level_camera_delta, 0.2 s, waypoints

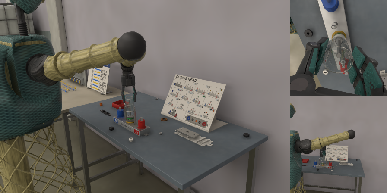R -116 478 1492, 0 100 -1, 99 1 13, 51. Base. Camera 668, -1 30 95, 100 4 0

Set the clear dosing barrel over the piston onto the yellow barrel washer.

R500527499500500500498 B500500500
